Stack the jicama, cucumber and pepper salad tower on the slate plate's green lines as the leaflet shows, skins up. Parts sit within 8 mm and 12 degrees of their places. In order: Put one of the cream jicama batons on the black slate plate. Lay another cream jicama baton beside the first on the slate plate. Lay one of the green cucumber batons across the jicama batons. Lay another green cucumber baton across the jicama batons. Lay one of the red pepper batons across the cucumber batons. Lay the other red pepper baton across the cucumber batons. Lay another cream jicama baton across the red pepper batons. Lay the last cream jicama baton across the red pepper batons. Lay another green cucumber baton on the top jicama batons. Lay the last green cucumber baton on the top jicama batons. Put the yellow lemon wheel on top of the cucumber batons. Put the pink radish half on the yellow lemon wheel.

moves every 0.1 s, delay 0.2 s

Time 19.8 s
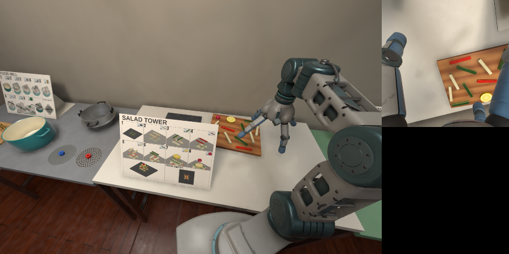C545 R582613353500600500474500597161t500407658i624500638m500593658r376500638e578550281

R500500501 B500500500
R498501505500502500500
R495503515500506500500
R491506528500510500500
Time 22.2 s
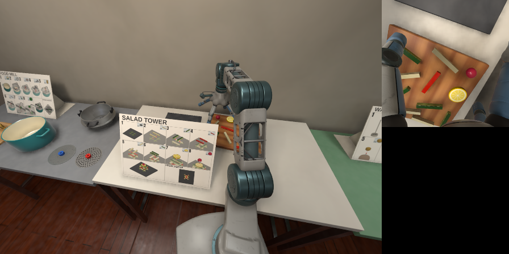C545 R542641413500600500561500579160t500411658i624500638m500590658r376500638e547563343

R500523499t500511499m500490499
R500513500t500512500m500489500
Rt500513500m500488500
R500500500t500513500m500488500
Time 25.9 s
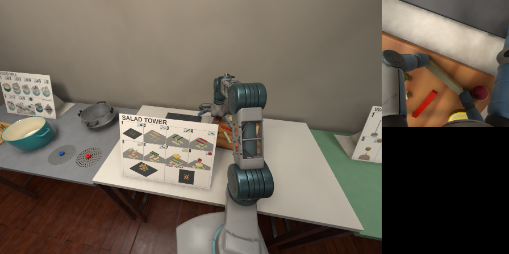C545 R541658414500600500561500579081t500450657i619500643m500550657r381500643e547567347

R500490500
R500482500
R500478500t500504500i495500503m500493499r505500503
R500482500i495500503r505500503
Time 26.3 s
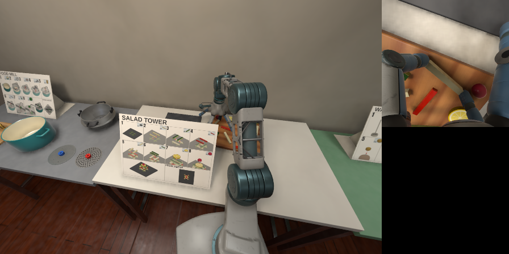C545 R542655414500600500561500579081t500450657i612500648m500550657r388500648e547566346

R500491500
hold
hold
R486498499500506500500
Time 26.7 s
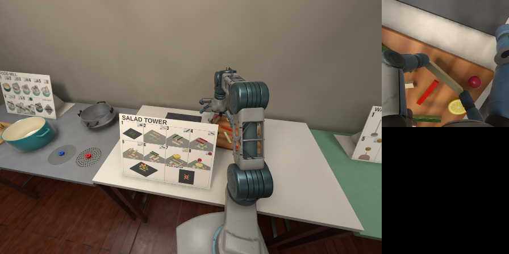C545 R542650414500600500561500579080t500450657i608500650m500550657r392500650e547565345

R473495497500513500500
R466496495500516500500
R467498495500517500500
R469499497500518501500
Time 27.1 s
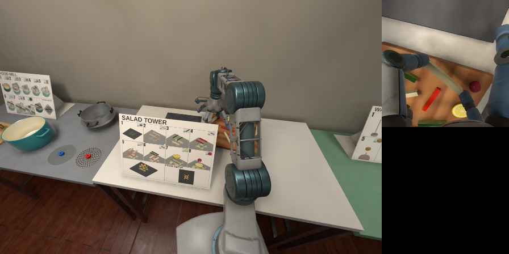C545 R533649413500600500573500569080t500450657i607500650m500550657r393500650e542564344

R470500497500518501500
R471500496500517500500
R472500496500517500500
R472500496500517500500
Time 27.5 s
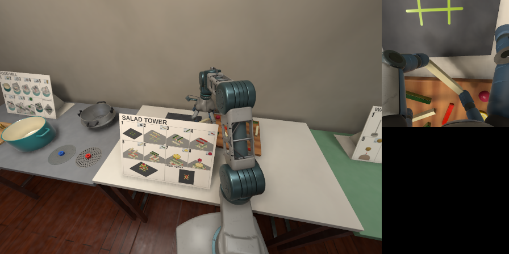C545 R520649411500600500588500548080t500450657i607500650m500550657r393500650e534564343

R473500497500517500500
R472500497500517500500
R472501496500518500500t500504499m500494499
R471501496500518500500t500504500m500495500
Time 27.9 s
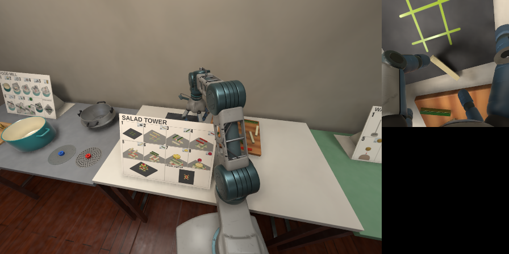C545 R508649410500600500597500523072t500454657i607500650m500544656r393500650e527564343

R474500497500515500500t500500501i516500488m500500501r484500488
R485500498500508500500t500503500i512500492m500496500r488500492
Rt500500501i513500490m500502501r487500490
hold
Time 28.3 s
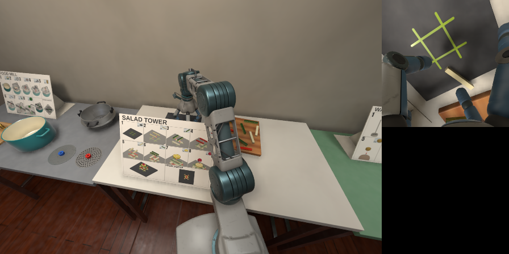C545 R498649409500600500600500503066t500456657i618500643m500541657r382500643e521565343

R503500500t500494500m500508501
R513503502500496500500t500486499i502500498m500516500r498500498
R527506504500492500500t500487500m500514500
R533508505500491500500t500492500
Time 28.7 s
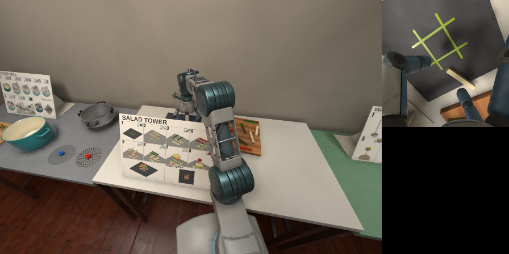C545 R500649409500600500600500505079t500450657i624500639m500548658r376500639e522565343

R529507504500492500500
R517504502500495500500
hold
hold
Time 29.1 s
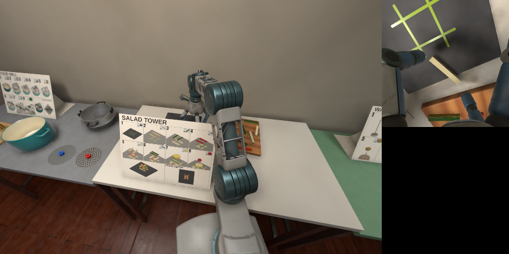C545 R511652410500600500599500516096t500443658i624500638m500557657r376500638e528565344

hold
R500511500
R499522500
R499523499
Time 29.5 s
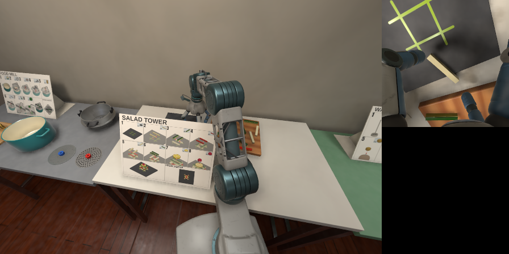C545 R511653411500600500599500516096t500442658i624500638m500557657r376500638e528565345

R499516499
R500508499
hold
hold
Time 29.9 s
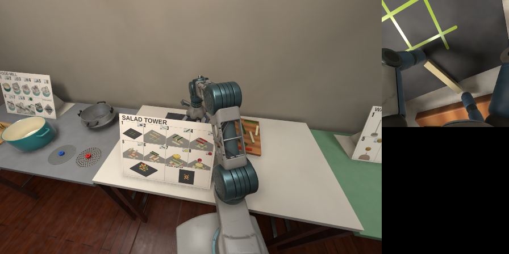C545 R511661410500600500599500516096t500443657i624500638m500557657r376500638e527567346

Rt500506500m500494500
Rt500512500m500488500
Rt500512500m500488500
Rt500502500m500497500
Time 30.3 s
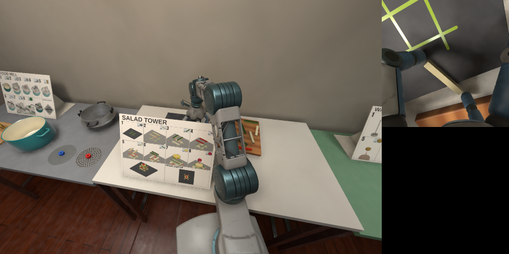C545 R511661410500600500599500516086t500447657i624500638m500552658r376500638e528567346

Rt500503499i495500504m500494499r505500504
Ri493500506r507500506
R500499500t500505499i493500506m500493498r507500506
R500493500i493500505m500493499r507500505
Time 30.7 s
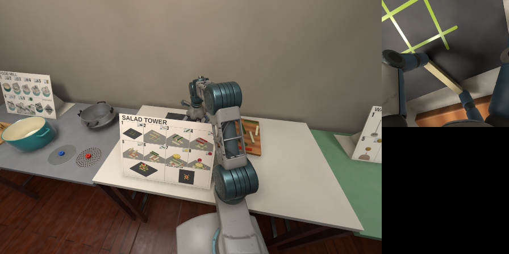C545 R511661410500600500599500516081t500449657i621500641m500550658r379500641e528567346

R500486501i493500505r507500505
R500480500i493500505r507500505
R500479500
R500486500i495500503r505500503
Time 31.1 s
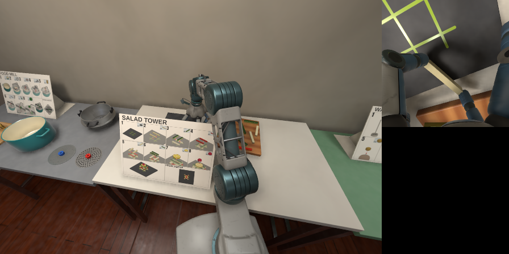C545 R511656410500600500599500516081t500450657i612500647m500549657r388500647e528565345

R500495500
hold
hold
R488497506500506500500
R475494513500511500500
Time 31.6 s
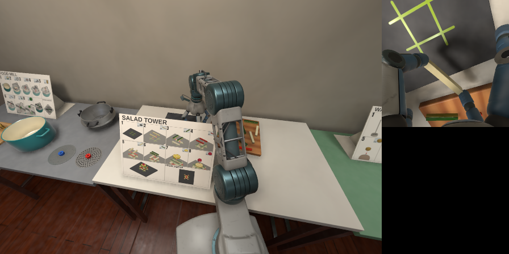C545 R511652410500600500599500516081t500450657i607500650m500549657r393500650e528565344

R465496517500515500500
R464499518500517500500
R464505519500517500500
R466512517501515500500
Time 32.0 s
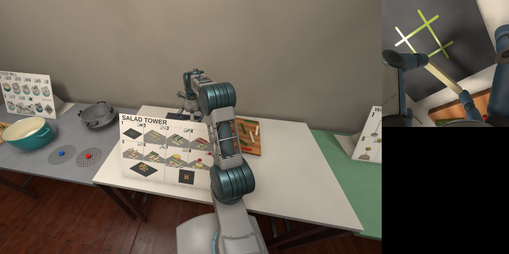C545 R500650416500600500600500499080t500450657i607500650m500549657r393500650e520571349

R478519511501509500500
R491521505
R500518502
R500512500t500503500m500495499
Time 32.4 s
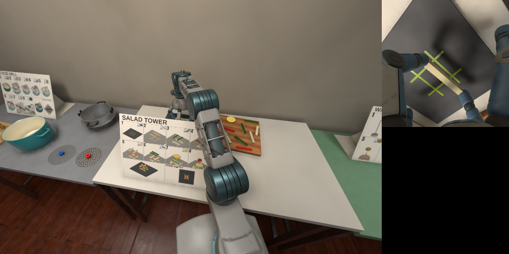C545 R489656422500600500598499481080t500450657i607500650m500549657r393500650e513580355

R500506500t500501500m500498500
Rt500499500m500501500
Rt500497500m500503500
R500500500t500495500m500505500
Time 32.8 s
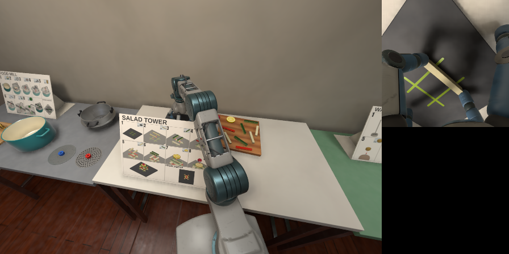C545 R489661422500600500598500481081t500449657i607500650m500550658r393500650e512580355

Rt500495500i508500495m500506500r492500495
Rt500497500i511500493r489500493
Rt500499500i511500492m500502500r489500492
Ri510500492r491500492
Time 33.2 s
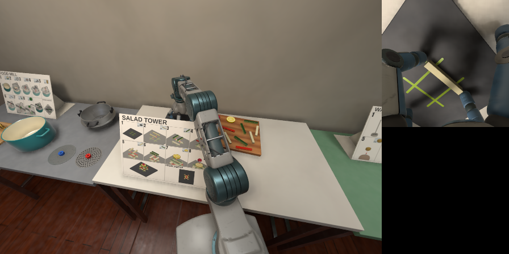C545 R489661422500600500598500481092t500444657i611500648m500555658r389500648e512580355

Rr493500494
hold
Ri502500498
hold
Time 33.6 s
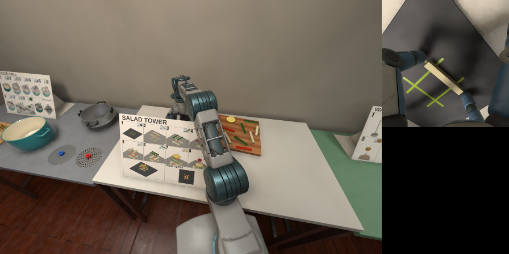C545 R489661422500600500598500481093t500444657i622500640m500556658r378500639e512580355

R500497500t500506500i501500499m500494500
R502483499t500512500m500488500
R505469497500499500500t500512500m500488500
R519466489500497500500t500512500m500488500
R535473482500494500500t500512500m500488500
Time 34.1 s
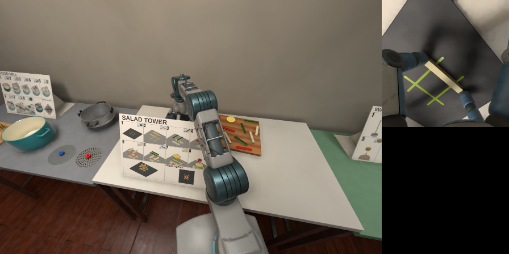C545 R489656422500600500598500482077t500452657i624500638m500548658r376500638e513578353

R545484477500493500500t500512500m500488500
R548493475499492500500t500512500m500488500
R548498474499491500500t500512500m500487500e534478478
R549499474499490500500t500502499m500496499
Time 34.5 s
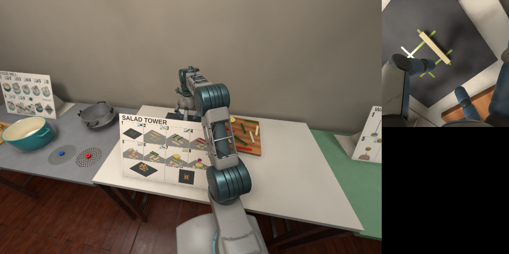C545 R504647414500600501599500490048t500467657i624500638m500534658r376500638e524565344

R550499474499490500500t500504498i495500504m500493497r505500504
R548500475499491500500t500501500i500500501m500498499r499500500
R548500475499491500500t500505499i497500503m500494498r503500502
R550499475499491499500i494500505r506500505
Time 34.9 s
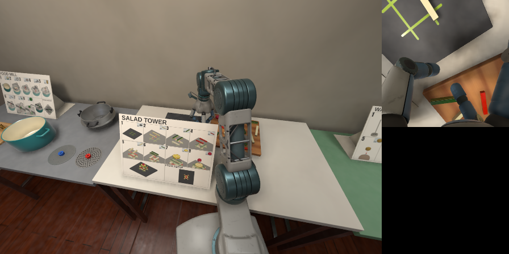C545 R525646403499600501600501504031t500475656i622500640m500525656r378500640e538557334

R550500474499492499500m500496499
R547502475499492500500t500499501i504500497m500501502r496500497
R541507478499494500500t500499501i505500496m500501501r495500496
R532511483500496500500t500499502i506500495m500502502r494500495
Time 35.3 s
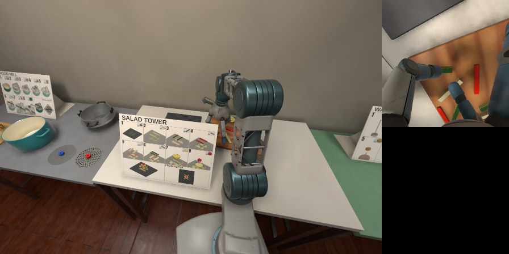C545 R545646392500600500599500517023t500479656i617500644m500520655r383500644e548553324

R518509491t500501500i501500499m500498500r499500499
R506503497t500499501i502500498m500502501r498500498
Rt500500501i501500499m500501500r499500499
Rt500500501m500501501
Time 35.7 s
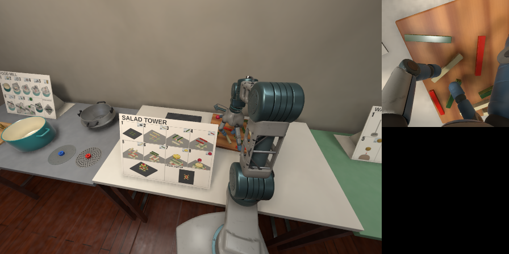C545 R557650386499600501597501523025t500478657i623500639m500521657r377500639e552553321

hold
Rt500500499
R499506501
R499517503
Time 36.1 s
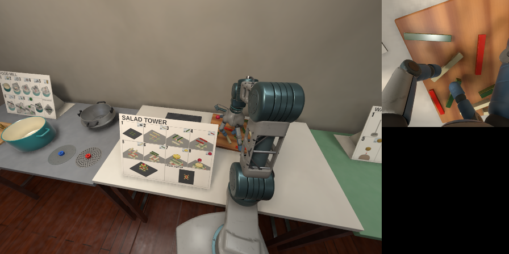C545 R556650386499600500597500522026t500478658i624500638m500523658r376500638e552553321

R499523504
R499520502
R500512500
R500504499
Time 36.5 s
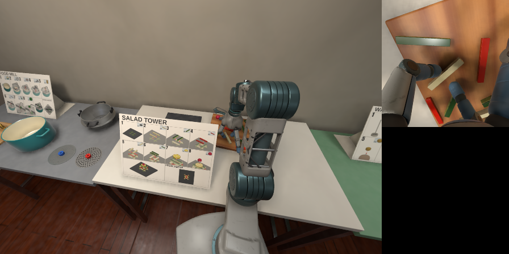C545 R556657387499600500597501522026t500477657i624500638m500523658r376500638e552554326

hold
hold
Rt500504500m500495500
hold
Rt500504500m500495500
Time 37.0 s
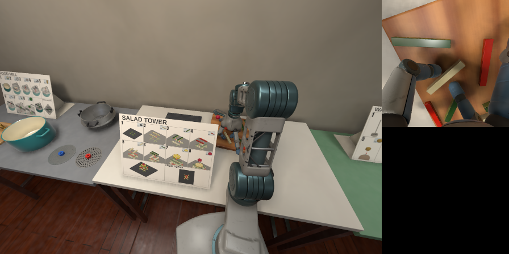C545 R556658387500600501597500522026t500477657i624500638m500522657r376500638e552554326

Rt500504500m500495500
Rt500504500m500495500
Rt500504500m500495500
Rt500504500m500495500
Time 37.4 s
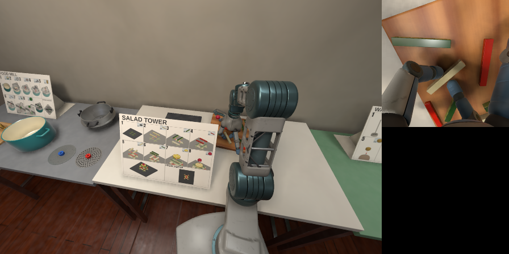C545 R556658387500600501597500522014t500483657i624500638m500516657r376500638e552554326

Rt500500499m500499499
Rt500502498i497500503m500495497r503500503
Ri494500505r506500505
R500497500t500503499i494500505r506500505
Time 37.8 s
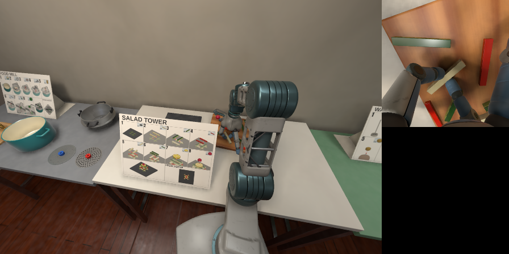C545 R556658387500600501597500522010t500485657i624500638m500514658r376500638e552554326

R500490500i495500504r505500504
R500483500i494500504r506500504
R500478500t500503499i494500504r506500504
R500481500
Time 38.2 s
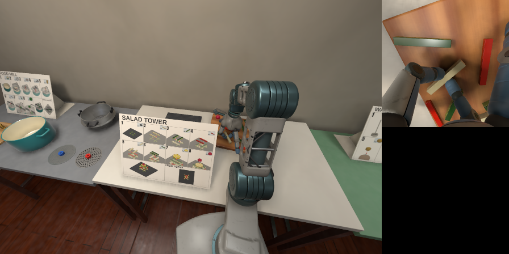C545 R556656387500600500597500522009t500485657i617500644m500513657r383500644e552554324

hold
hold
hold
hold
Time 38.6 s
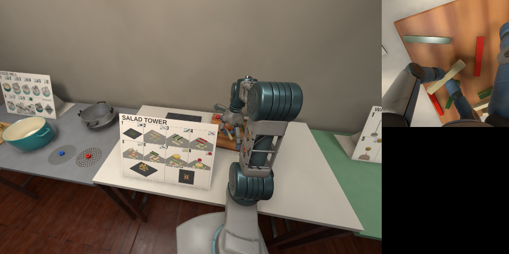C545 R556650387499600501597500522009t500485657i612500647m500513657r388500647e552553322

R487497504499495499500
R473495509499489499500
R462496512500485500500
R460499512500483500500
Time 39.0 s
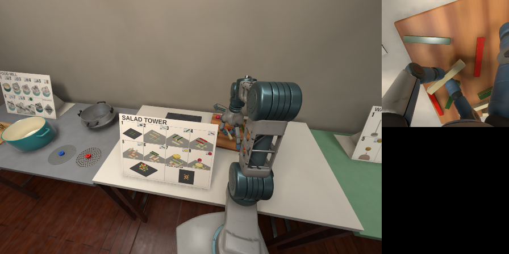C545 R552649388500600500596500527009t500485657i612500647m500513657r388500647e549553324

R461500511500482500500
R462500511500482500500
R464500511501482501500
R466500511501482501500
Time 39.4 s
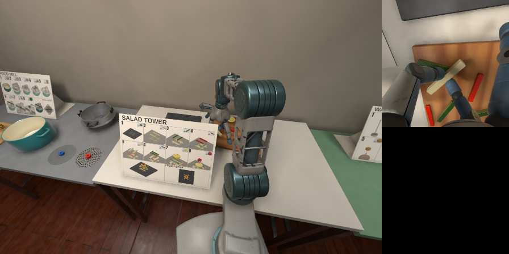C545 R536649393500600499587500550009t500485657i612500647m500513657r388500647e542555328

R466500510500482500500
R465500510500481500500
R466500510500482500500
R466501511501482500500
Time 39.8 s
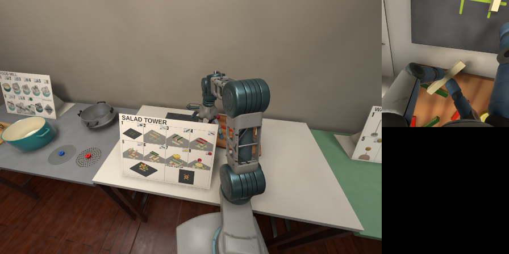C545 R521648398500600500570500571009t500485657i612500647m500513657r388500647e536557333

R465501511501482500500
R464500511500482500500
R463500511500482501500
R461503512500482501500
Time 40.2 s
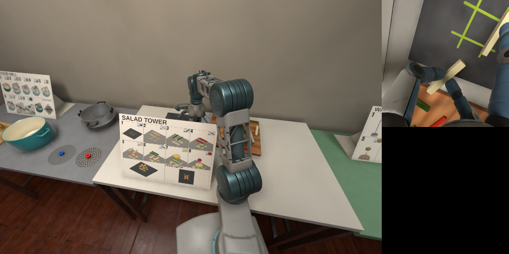C545 R507649402500600500549500587009t500485657i612500647m500513657r388500647e528561338

R461509512500483500500
R465516511501485500500
R478521506501491500500
R492523502
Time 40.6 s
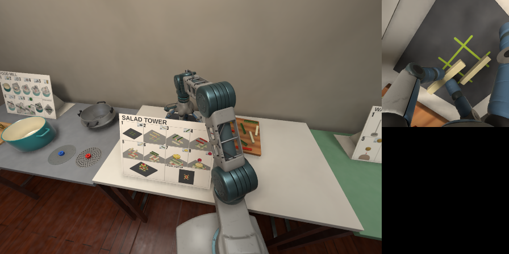C545 R490651407500600499524501597009t500485657i612500647m500513657r388500647e518568345

R500518500
R501512500m500497499r501500501
R501506500t500501500m500499500r500500501
Rt500499500m500501500r499500500
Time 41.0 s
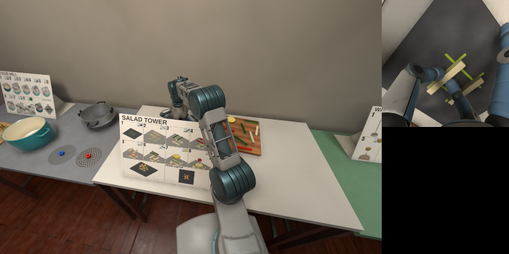C545 R487659408500600500520500598009t500485657i612500647m500513657r388500647e516571347

R500500500500499500500t500496500m500503500r500500499
Rt500495500m500505500r497500497
Rt500495500i506500496m500507500r495500496
Ri508500494r492500494
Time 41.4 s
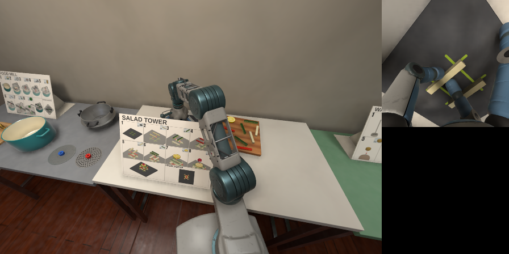C545 R487661409500600500519500598013t500483657i612500647m500515657r388500647e516571347

Ri509500493m500503500r493500494
Ri507500495r494500495
hold
Ri502500498
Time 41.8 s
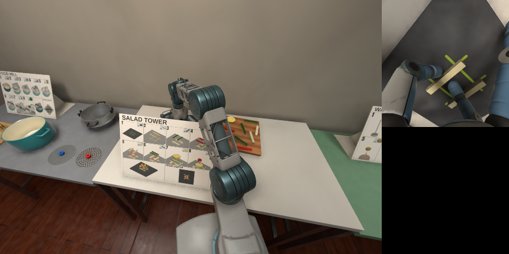C545 R487661408500600500519500598023t500479657i620500641m500521657r380500641e516571347

Ri501500499r499500499
hold
R501497500t500494500m500507500
R502483500t500482500m500518500e507497497
R506469500t500475500m500529500e510493494
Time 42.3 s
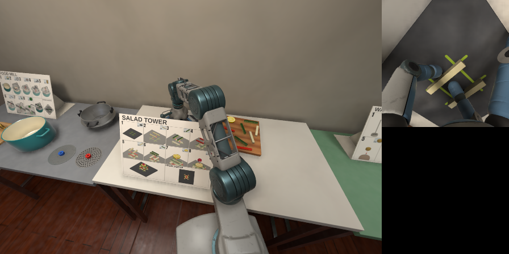C545 R487660408500600500519500598026t500477657i624500638m500522657r376500638e516571347

R521467499500499500500t500472500m500530500
R537474498500497500500t500480500
R549485498499497500500
R553494498499497500500
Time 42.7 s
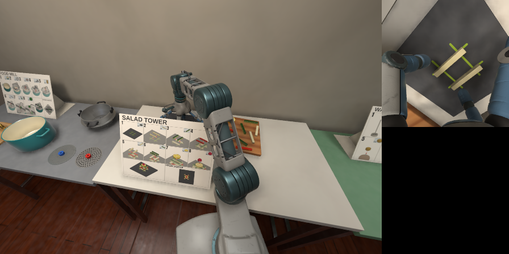C545 R495648408500600501517499599088t500446658i624500638m500553658r376500638e523566343

R554499498500496500500t500499500
R554499498500496500500
R554499498500496500500
R554500498499496500500
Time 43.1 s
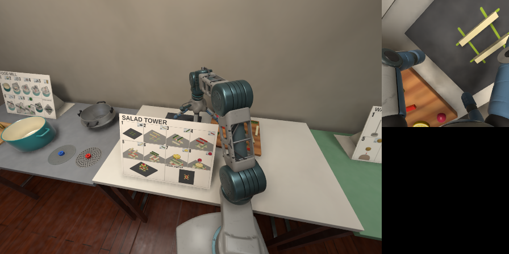C545 R518646407500600501511500599096t500442657i624500638m500557657r376500638e536562340

R554500498499496500500
R554499498500496500500
R554499498500496499500
R554499498500496499500
